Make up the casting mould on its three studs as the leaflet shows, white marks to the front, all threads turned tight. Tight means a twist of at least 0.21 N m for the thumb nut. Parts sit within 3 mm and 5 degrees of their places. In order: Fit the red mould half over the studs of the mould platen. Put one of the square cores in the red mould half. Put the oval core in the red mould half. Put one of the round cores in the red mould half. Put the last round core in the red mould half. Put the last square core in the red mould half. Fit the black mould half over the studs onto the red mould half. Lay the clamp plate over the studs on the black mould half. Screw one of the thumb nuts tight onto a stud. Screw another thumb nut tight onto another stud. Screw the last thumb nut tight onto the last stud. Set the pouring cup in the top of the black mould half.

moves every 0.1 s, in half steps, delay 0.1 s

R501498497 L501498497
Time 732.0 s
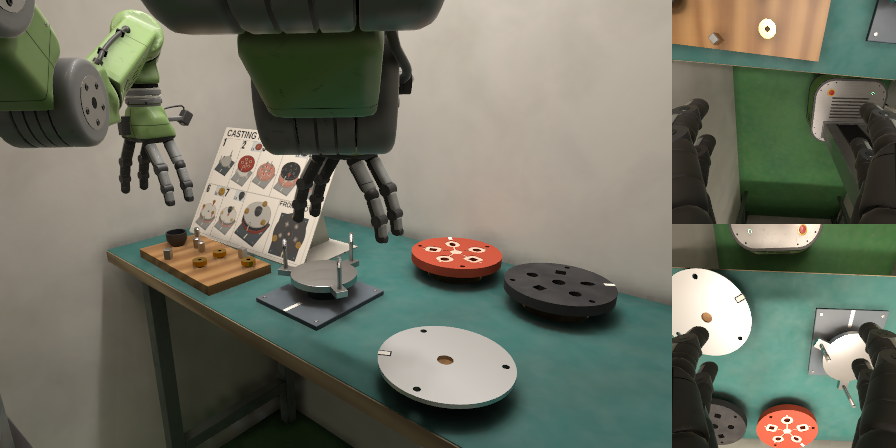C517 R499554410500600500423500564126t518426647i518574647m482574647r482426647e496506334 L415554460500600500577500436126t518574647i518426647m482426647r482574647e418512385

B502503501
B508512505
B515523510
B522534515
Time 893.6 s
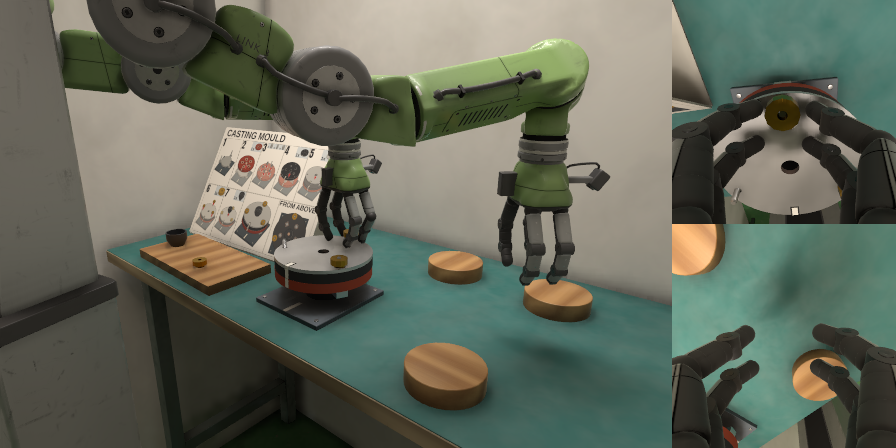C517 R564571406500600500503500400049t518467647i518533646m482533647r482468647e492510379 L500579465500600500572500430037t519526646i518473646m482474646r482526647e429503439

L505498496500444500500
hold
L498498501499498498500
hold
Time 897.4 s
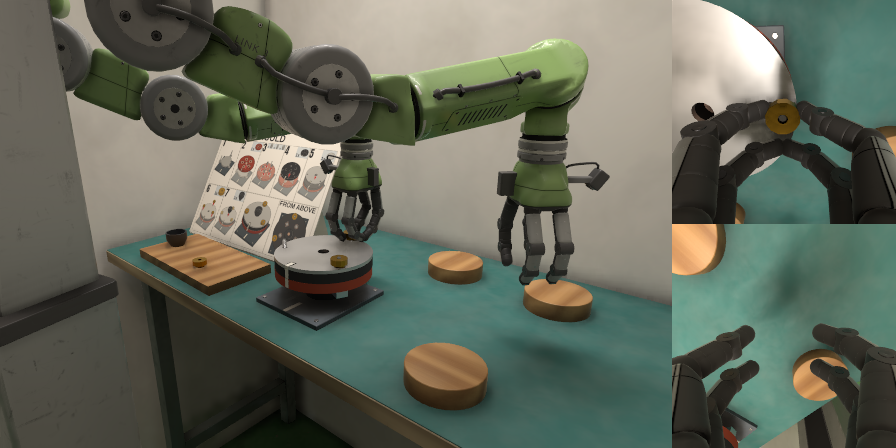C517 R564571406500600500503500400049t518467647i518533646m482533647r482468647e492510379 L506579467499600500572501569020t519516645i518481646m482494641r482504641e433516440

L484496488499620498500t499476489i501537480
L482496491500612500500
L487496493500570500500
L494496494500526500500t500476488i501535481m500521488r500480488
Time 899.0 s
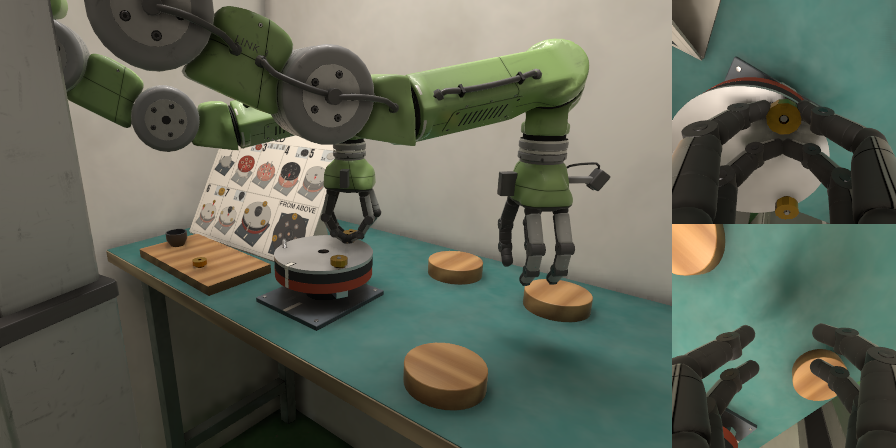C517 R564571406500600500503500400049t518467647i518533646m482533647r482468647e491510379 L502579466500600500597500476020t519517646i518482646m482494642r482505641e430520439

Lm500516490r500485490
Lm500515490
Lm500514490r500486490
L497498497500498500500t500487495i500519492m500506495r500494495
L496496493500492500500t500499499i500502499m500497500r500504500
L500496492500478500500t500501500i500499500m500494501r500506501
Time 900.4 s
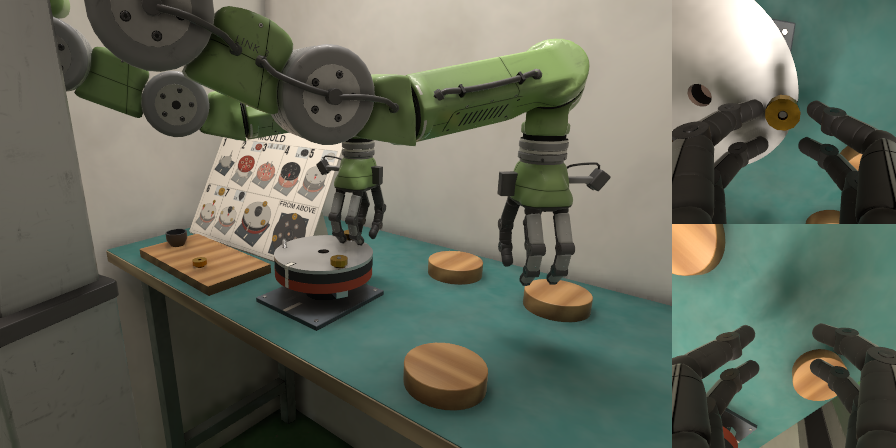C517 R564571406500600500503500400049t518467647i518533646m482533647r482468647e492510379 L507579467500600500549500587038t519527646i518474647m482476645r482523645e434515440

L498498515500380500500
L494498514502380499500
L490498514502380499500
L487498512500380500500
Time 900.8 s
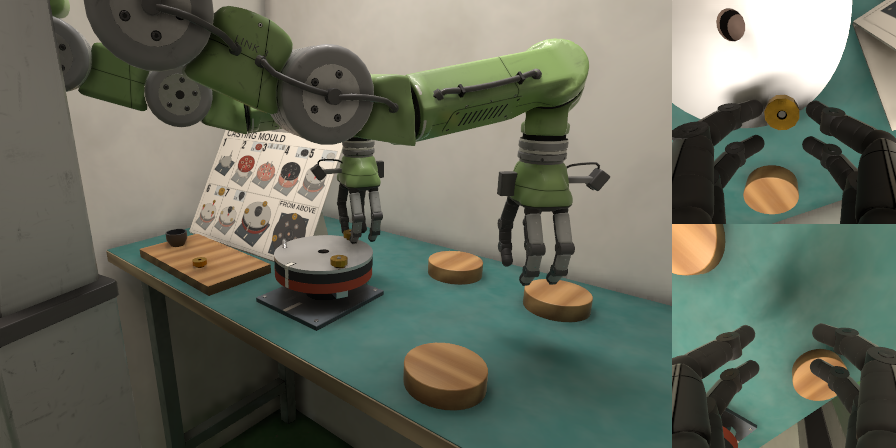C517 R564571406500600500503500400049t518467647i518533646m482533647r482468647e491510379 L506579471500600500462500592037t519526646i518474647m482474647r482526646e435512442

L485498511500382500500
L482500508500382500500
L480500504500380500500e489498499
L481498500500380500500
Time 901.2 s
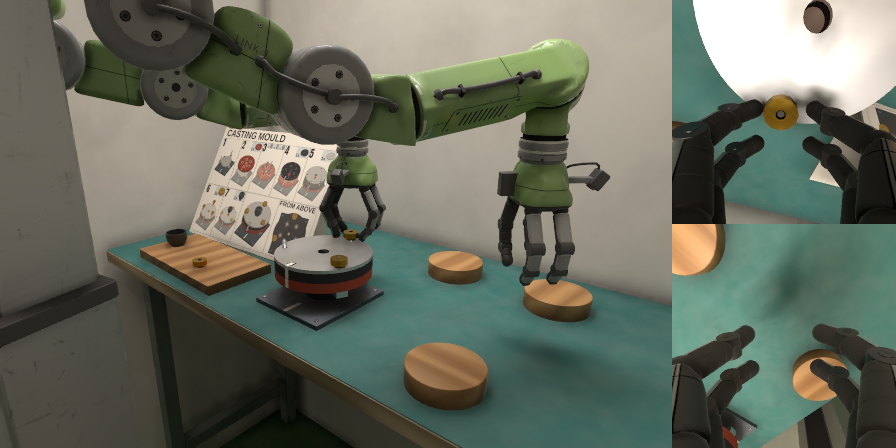C517 R564571406500600500503500400049t518467647i518533646m482533647r482468647e492510379 L504579473500600500404500528037t519526646i518474647m482474647r482526646e433509443

L482498495500380500500
L483498493500380500500
L484498490500380500500
L486498488500380500500
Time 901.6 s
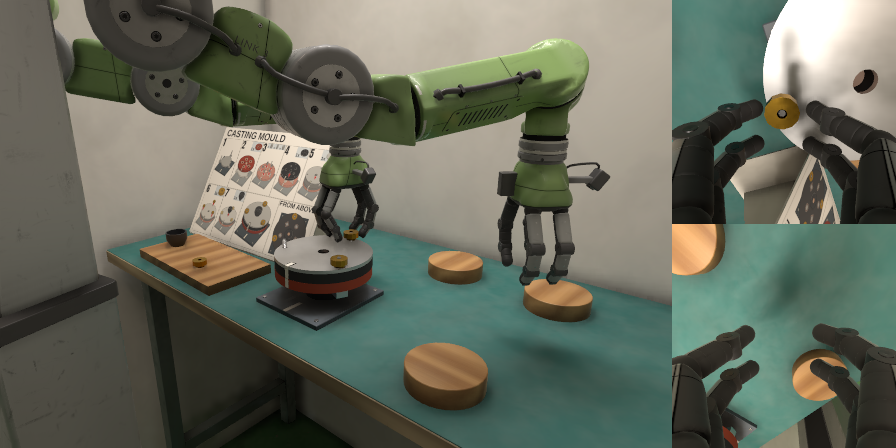C517 R564571406500600500503500400049t518467647i518533646m482533647r482468647e492510379 L500579472500600500418500442037t519526646i518474647m482474647r482526646e430508442

L489500485500382500500
L493500483502382499500
L497498482502380499500
L500498481500380500500
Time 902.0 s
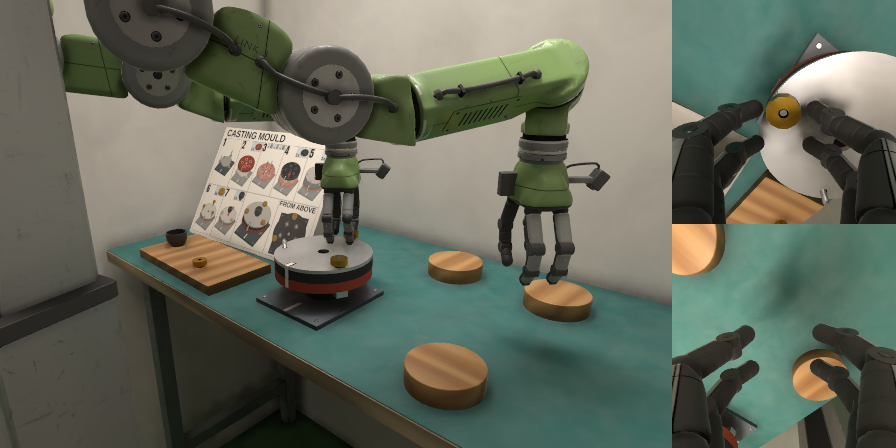C517 R564571406500600500503500400049t518467647i518533646m482533647r482468647e492510379 L499579469500600500494500400037t519526646i518474647m482474647r482526646e428505440

L505498484500380500500
L508498487500380500500
L511498488499380498500
L508500491499404498500
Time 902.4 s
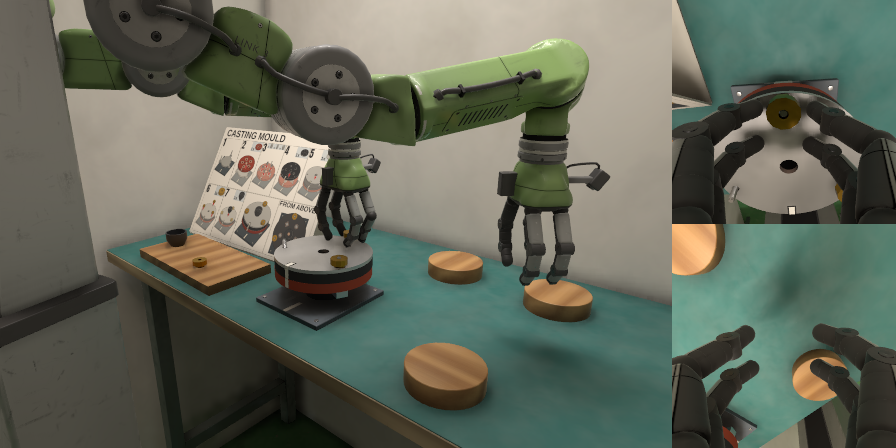C517 R564571406500600500503500400049t518467647i518533646m482533647r482468647e492510379 L500579466500600500574500433037t519526646i518474647m482474647r482526646e429500439

L503498497500450500500
hold
hold
L497498499500504500500t500498500i500502500m500502500r500498500
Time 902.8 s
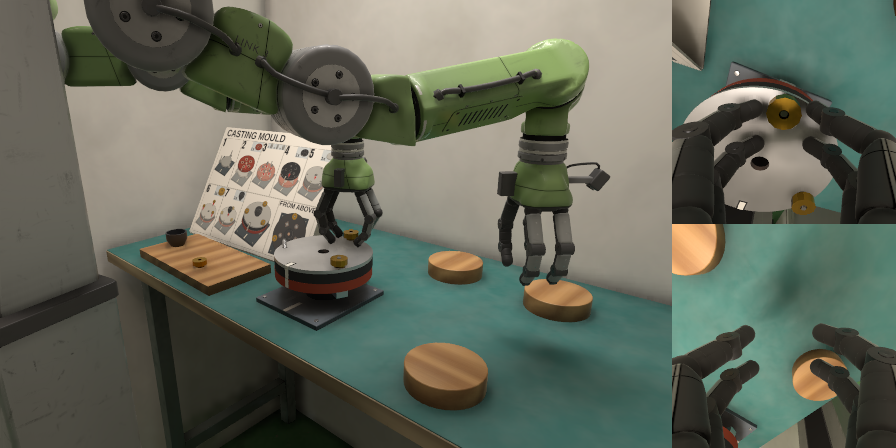C517 R564571406500600500503500400049t518467647i518533646m482533647r482468647e492510379 L502579465500600500592500461037t519526646i518474647m482474647r482526646e431498439

L496498499500512500500t500493500i500508500m500508500r500493500
L494498502500530500500i500505500m500505500r500495500
L490500503500554500500t500493498i500511497m500511497r500489497
L487500506499584498500t500484494i500524490m500524490r500477491
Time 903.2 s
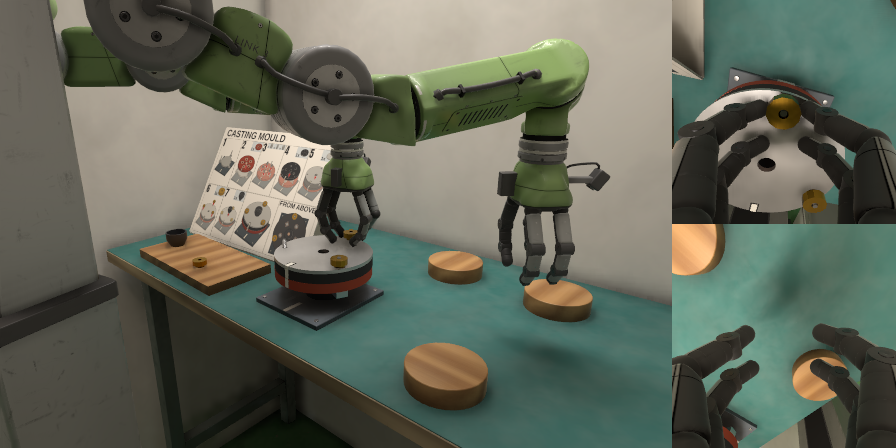C517 R564571406500600500503500400049t518467647i518533646m482533647r482468647e492510379 L501579465499600500585500447026t519520646i518478647m482479647r482521646e431499439

L487498510499606498500t500476488i500537480m500535481r500466482
L490498514500616500500t500475488i500537480m500529484r500472484
L492498515500620500500t499473487i500539479r500477487
L495496516500622500500
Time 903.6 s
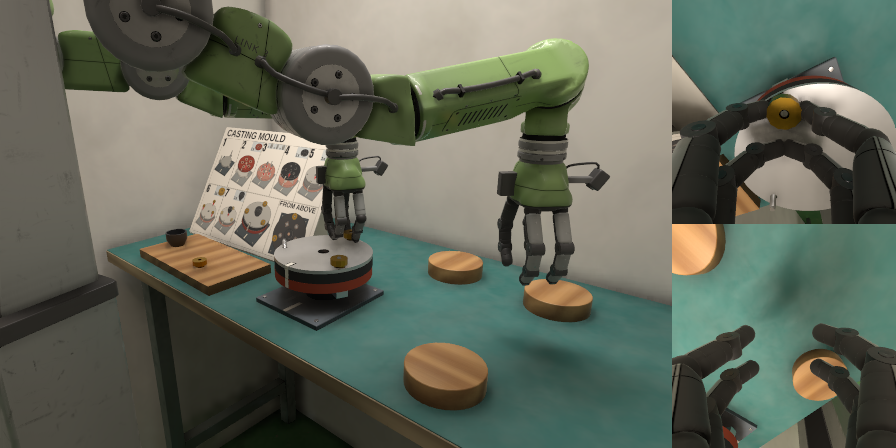C517 R564571406500600500503500400049t518467647i518533646m482533647r482468647e492510379 L499579468499600500522500402021t519518645i518481646m482496640r482506640e429501440

L498498515499620498500
L502498514499620498500t500474487m500522487
L504496513502620499500
L507496510502620499500
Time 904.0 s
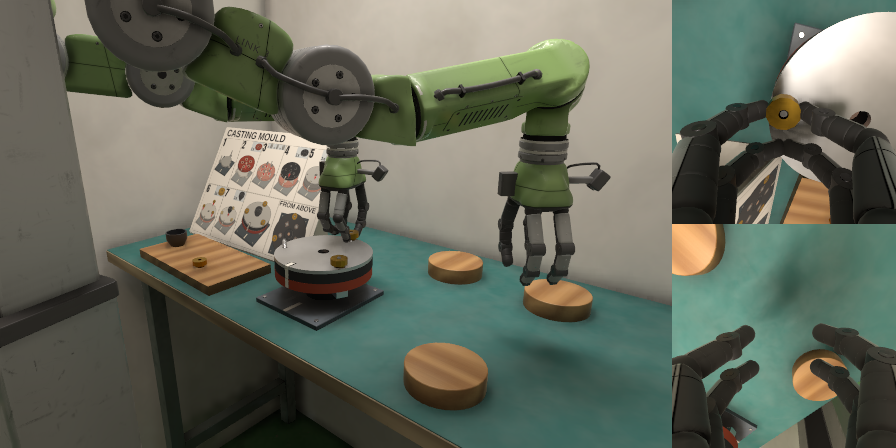C517 R564571406500600500503500400049t518467647i518533646m482533647r482468647e492510379 L500579471500600500437500422021t518518645i518481646m482495641r482505641e429504441

L511498507500620500500
L512498505498620501500
L513496502500620500500
L512496498500620500500
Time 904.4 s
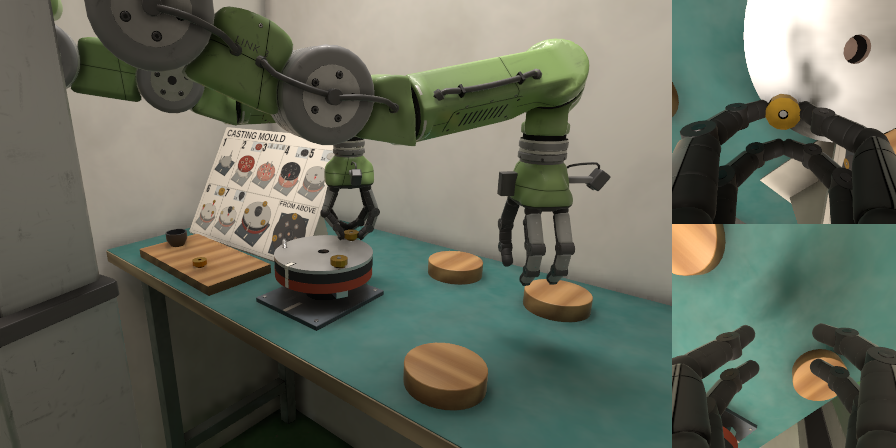C517 R564571406500600500503500400049t518467647i518533646m482533647r482468647e491510379 L503579473500600500400500500021t518517645i518480646m482495641r482505641e432507442

L511496495500620500500
L510496491500622500500
L509496489500620500500
L506496486500620500500
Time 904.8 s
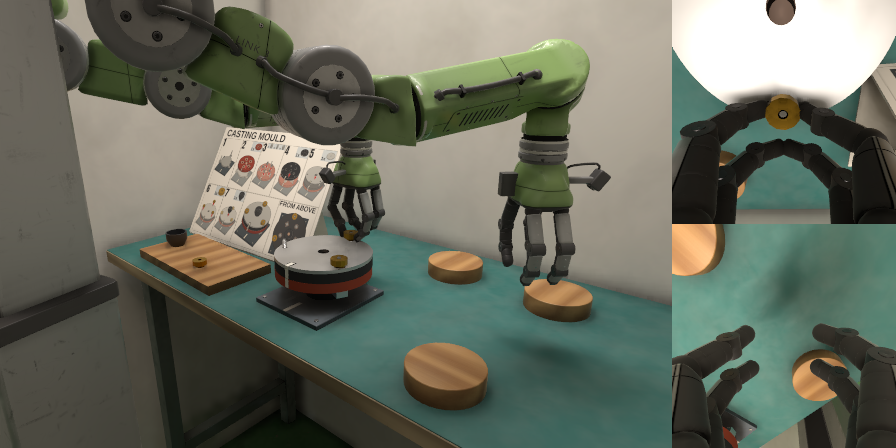C517 R564571406500600500503500400049t518467647i518533646m482533647r482468647e491510379 L506579472500600500438500578021t518517645i518480646m482495641r482505641e434509442

L502496485500620500500
L499496484500622500500
L495496485500616500500
L492496488500586500500
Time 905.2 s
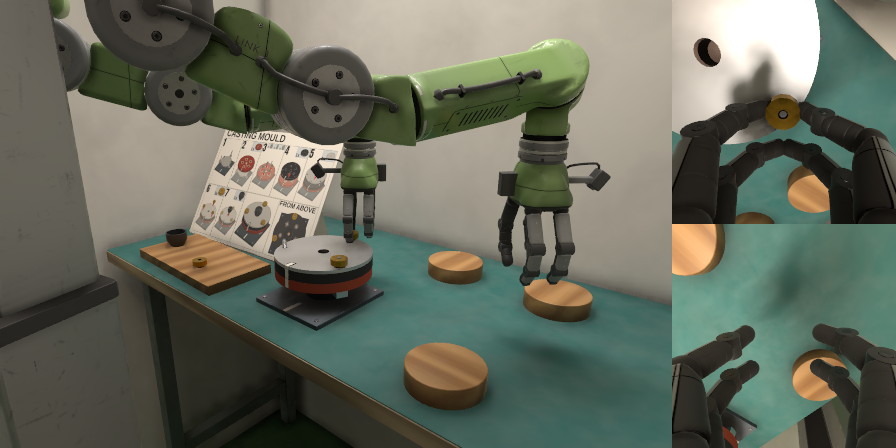C517 R564571406500600500503500400049t518467647i518533646m482533647r482468647e491510379 L507579468500600500522500597021t518517645i518480646m482495641r482505641e435511441

L494496494500556500500
L494496495502544499500
L492496496502540499500
L492496496500540500500
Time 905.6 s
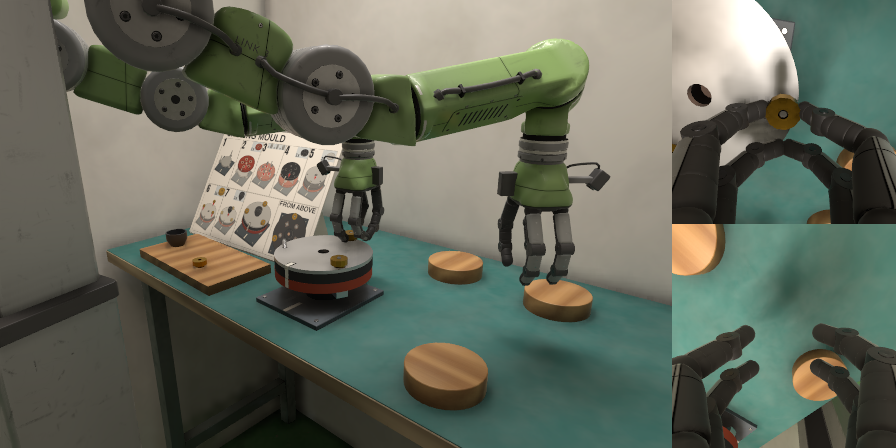C517 R564571406500600500503500400049t518467647i518533646m482533647r482468647e491510379 L506579466500600500562500579021t518517645i518480646m482495641r482505641e434513440

L492496496500544500500
L488496495500572500500
L483496493502602499500t500475488i499540478
L481496493502616499500
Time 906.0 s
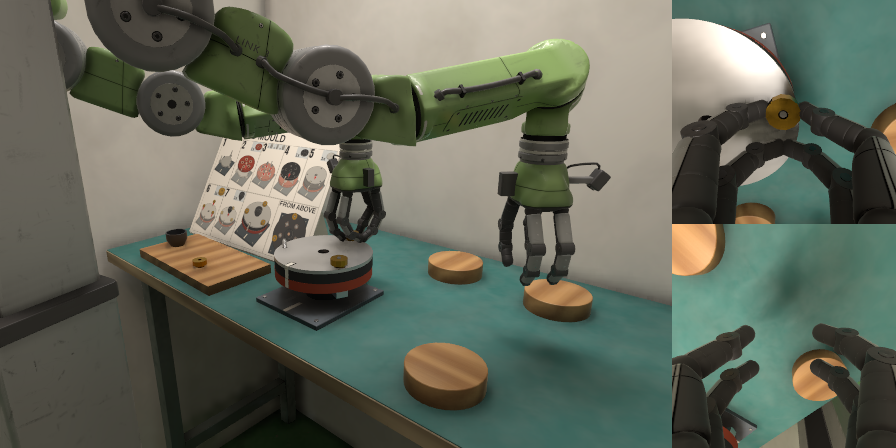C517 R564571406500600500503500400049t518467647i518533646m482533647r482468647e491510379 L505579465500600499590500543021t518518645i518481646m482495641r482505641e432515440

L480496498500612500500
L487496500500570500500
hold
L498496501500504500500t500473487i499539478
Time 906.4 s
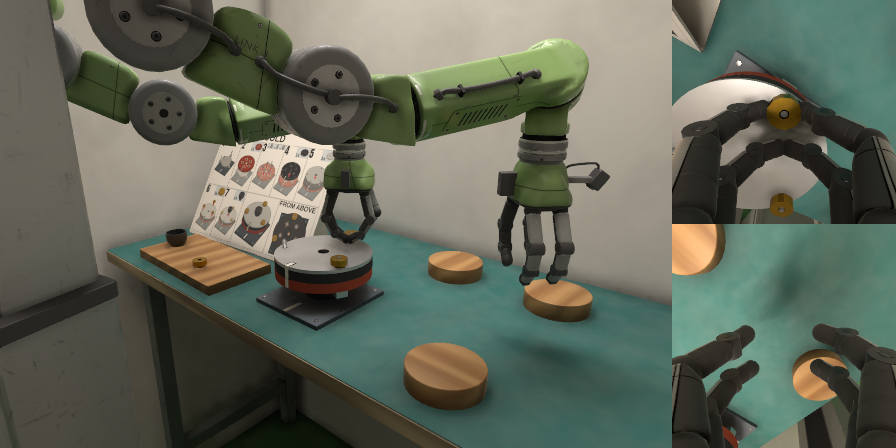C517 R564571406500600500503500400049t518467647i518533646m482533647r482468647e491510379 L502579465500600500598500480021t518518646i518481646m482495641r482505641e430518439

hold
hold
L498496501502496499500t500480491i499531485m500517491r500483491
L500496500502488499500t500493497i500511496m500506497r500494497
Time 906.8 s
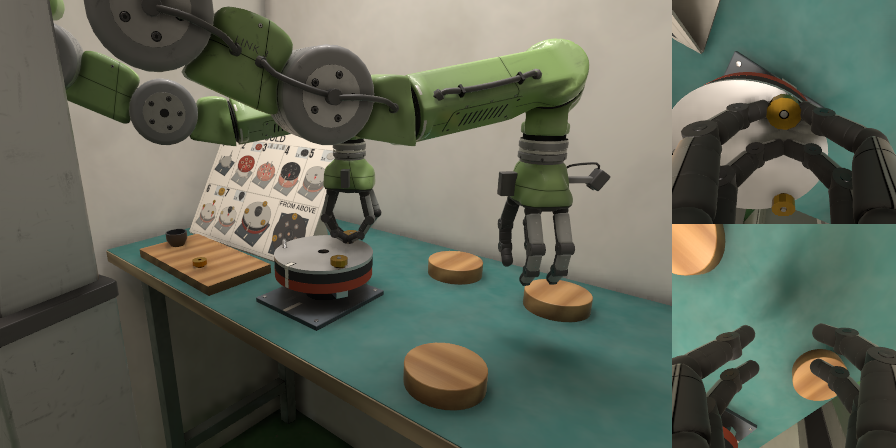C517 R564571406500600500503500400049t518467647i518533646m482533647r482468647e492510379 L502579465500600499598500480021t518518646i518481646m482495641r482505641e430518439

L502496499502468499500t500501500i500499500m500499500r500501500
L506496500500442500500t500501500i500499500
L511498501500414500500t500501500i500499500m500499500r500501500
L512500505500392500500t500502500i500499500m500498500r500502500
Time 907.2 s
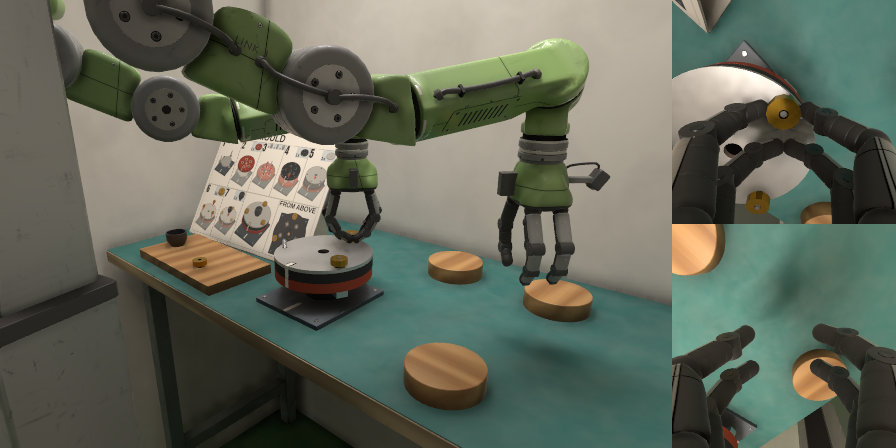C517 R564571406500600500503500400049t518467647i518533646m482533647r482468647e492510379 L504579465500600500599500512026t518521646i518479647m482493641r482507642e431517439

L511500507500382500500t500505500i500496500m500492501r500508501
L509498510501380497500t500505500i500495499m500487503r500513503
L507498515502380499500i500496500m500486504r500513504
L501500516500380500500i500499500m500489503r500510503
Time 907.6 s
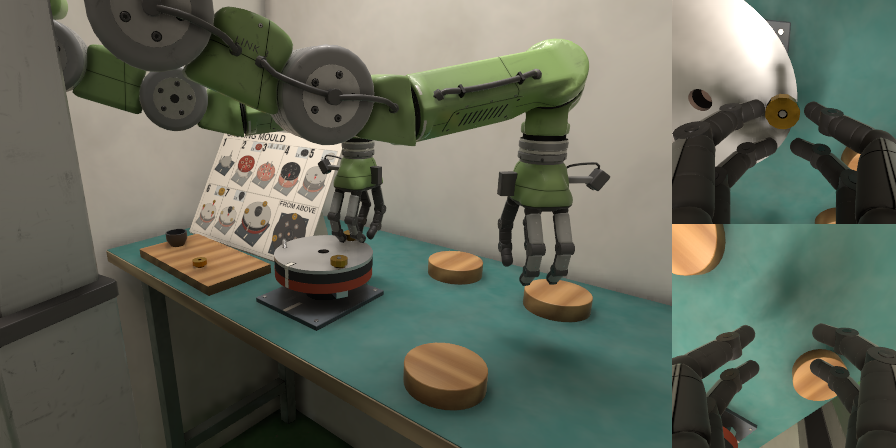C517 R564571406500600500503500400049t518467647i518533646m482533647r482468647e492510379 L507579467500600500554500584035t518525646i518474646m482484643r482517644e434513440

L499498517499380498500m500493502r500507502
L495498516500380500500
L492498515500380500500m500498501
L489498512500380500500
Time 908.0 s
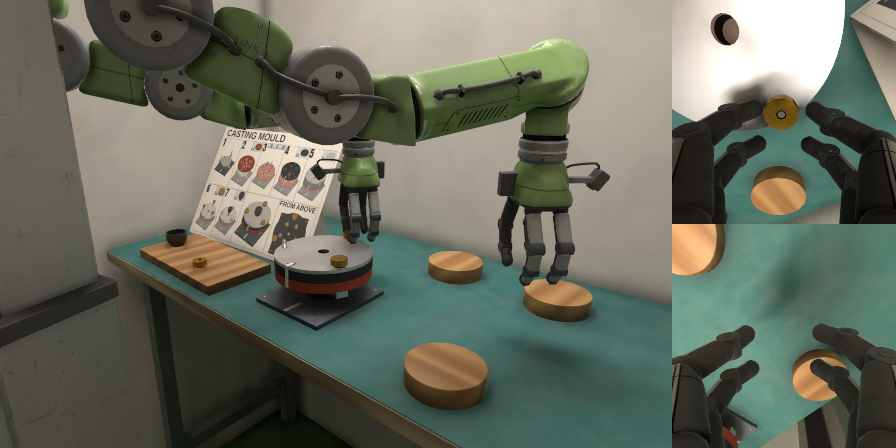C517 R564571406500600500503500400049t518467647i518533646m482533647r482468647e492510379 L507579471500600500468500595036t518526646i518474647m482475646r482525646e435509442

L485500511500382500500
L482498508500382500500m500499500
L480498504500380500500
L482498502500380500500
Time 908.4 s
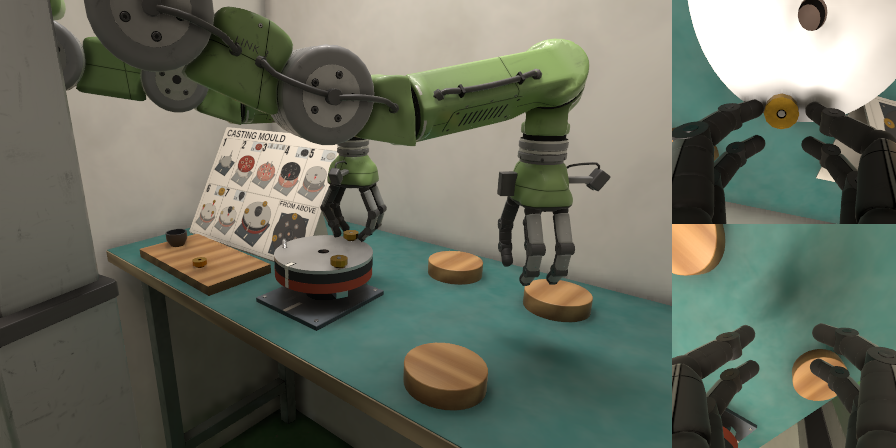C517 R564571406500600500503500400049t518467647i518533646m482533647r482468647e492510379 L504579473500600500406500534036t518526646i518474647m482474647r482525646e434506443

L482498497500380500500
L481500493500380500500e486496494
L482500491500380500500
L486498488500380500500
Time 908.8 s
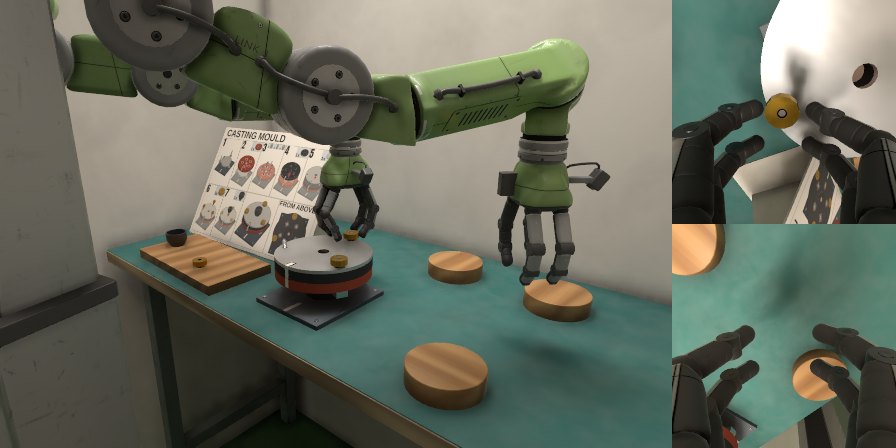C517 R564571406500600500503500400049t518467647i518533646m482533647r482468647e492510379 L500579472500600500415500448036t518526646i518474647m482474647r482525646e431504442

L489498485500380500500
L493498483500380500500
L495500483500380500500
L498498482500380500500
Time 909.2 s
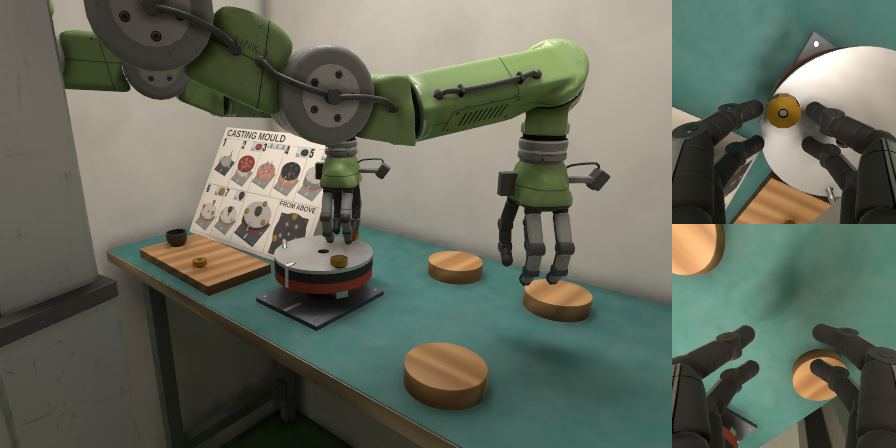C517 R564571406500600500503500400049t518467647i518533646m482533647r482468647e492510379 L499579469500600500487500401036t518526646i518474647m482474647r482525646e429501440

L503498482500380500500
L506498486500382500500
L509498489500382500500
L512498490500388500500
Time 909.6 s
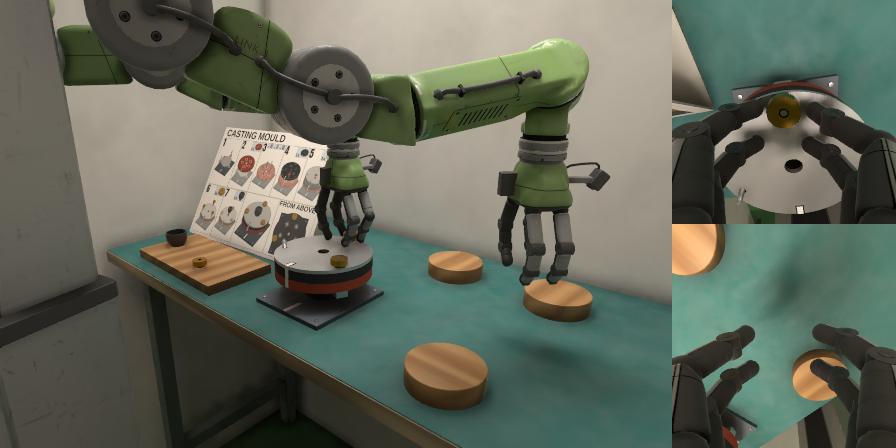C517 R564571406500600500503500400049t518467647i518533646m482533647r482468647e492510379 L500579466500600500569500428036t518526646i518474647m482474647r482525646e429498439

L507498496500430500500
L499500498500474500500
hold
hold
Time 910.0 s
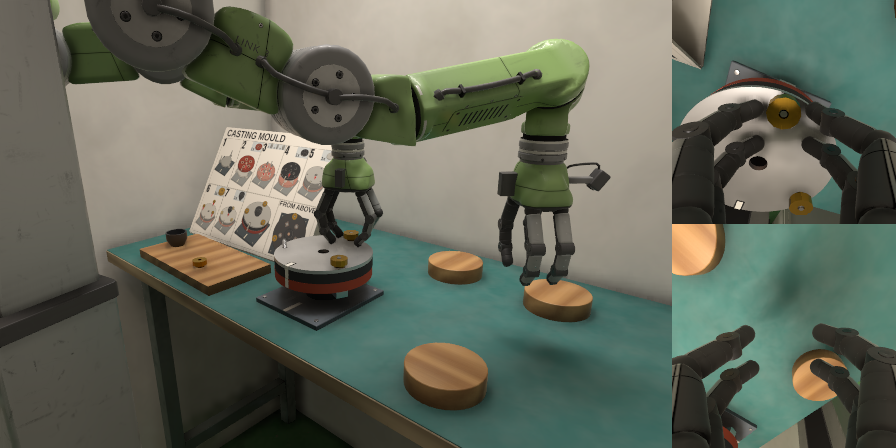C517 R564571406500600500503500400049t518467647i518533646m482533647r482468647e492510379 L502579465500600500593500464036t518526646i518474647m482474647r482525646e431496439

L498498501500504500500t500498500i500503500m500503500r500498500
L496498501500512500500t500493500i500508500m500508500r500492500
L494498502500532500500t500494500i500505500m500505500r500496500
L490498503500554500500t501493498i500511497m500511497r500489497
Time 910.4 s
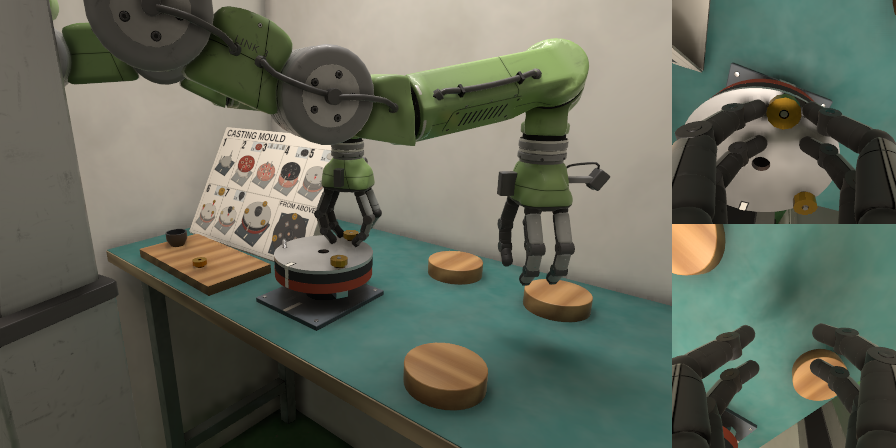C517 R564571406500600500503500400049t518467647i518533646m482533647r482468647e492510379 L501579465500600500590500457028t518522646i518478647m482478647r482521646e431496439

L487500506499582498500t500486494i500523490m500522491r500479491
L486498509499606498500t500477489i500534482m500532483r500468483
L487498512500618500500t500475488i500536480m500528484r500472484
L492498513500620500500t500473488i500538480m500522488r500478488
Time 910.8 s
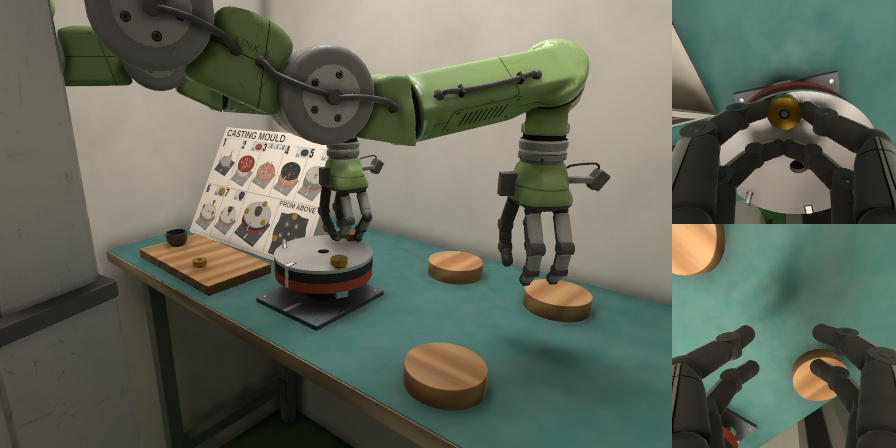C517 R564571406500600500503500400049t518467647i518533646m482533647r482468647e492510379 L499579467500600500545500411022t519519645i518481645m482495640r482505640e429498439

L494496514500620500500
L497496516500622500500
L500498515500620500500i500539479m500522487r500478487
L504498513499620498500
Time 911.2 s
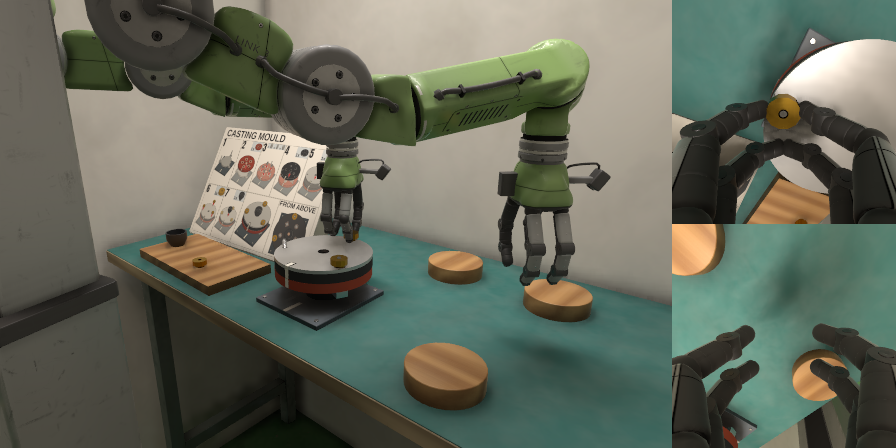C517 R564571406500600500503500400049t518467647i518533646m482533647r482468647e491510379 L499579470499600500458500409021t519518645i518481646m482495641r482505641e429501441

L508498512499620498500
L509498510500620500500
L511498507500620500500
L513498502500620500500
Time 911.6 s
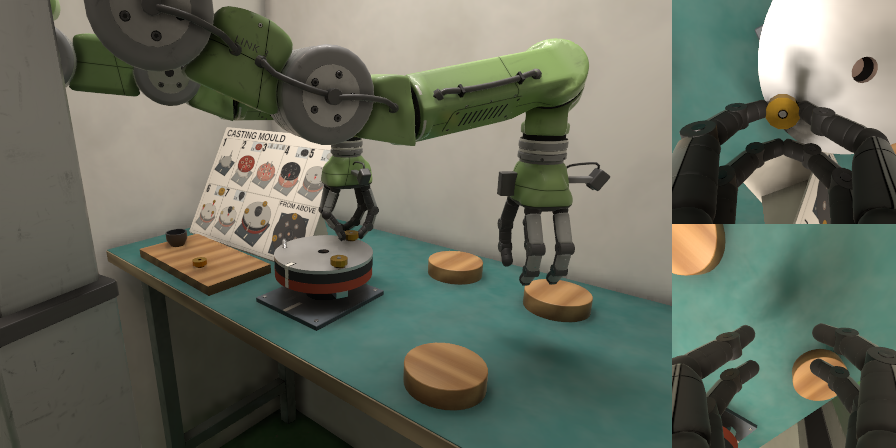C517 R564571406500600500503500400049t518467647i518533646m482533647r482468647e491510379 L502579473500600500403500476021t519518645i518480646m482495641r482505641e431504442

L513496500500620500500
L513498496500622500500
L512498492499622498500
L509496489499620498500
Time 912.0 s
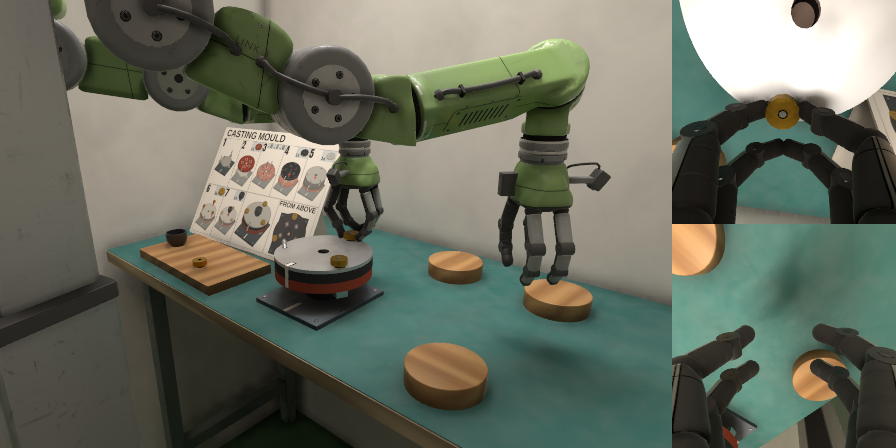C517 R564571406500600500503500400049t518467647i518533646m482533647r482468647e491510379 L505579472500600500421500561021t519517645i518480646m482495641r482505641e434506443

L506496486500620500500
L503496484502620499500t500476488i501540478
L499496484500620500500
L495496483500622500500i501540478
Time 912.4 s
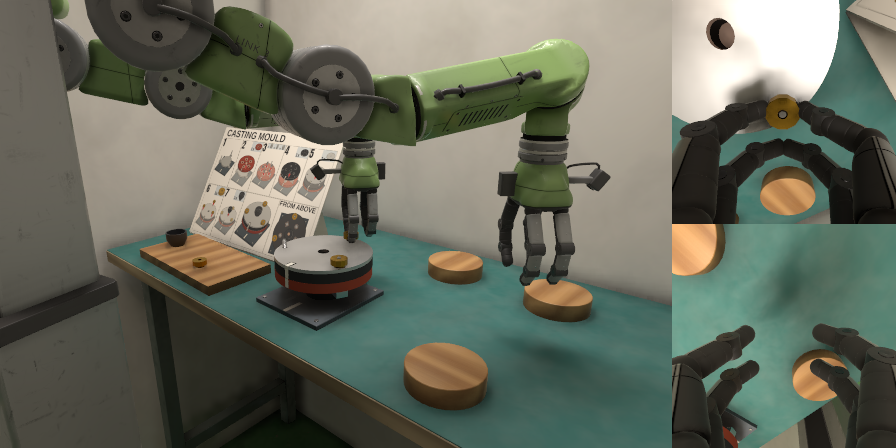C517 R564571406500600500503500400049t518467647i518533646m482533647r482468647e491510379 L507579469500600500498500600021t519518645i518480646m482495641r482505641e435509442

L493496483500620500500i501539478
L489496485500620500500t499475488i501539478
L486496488500620500500i502539478
L482496491500620500500i502539478
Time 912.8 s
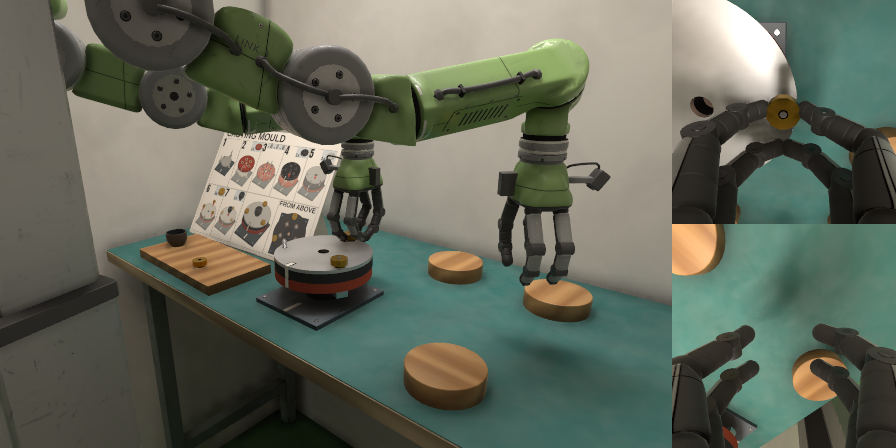C517 R564571406500600500503500400049t518467647i518533646m482533647r482468647e491510379 L506579466500600500577500563021t518518646i518481646m482495641r482505641e433512440

L481496493500620500500i502539478
L482496495500612500500i502539478
L487496498500570500500i502539478
Li502539478e497542499
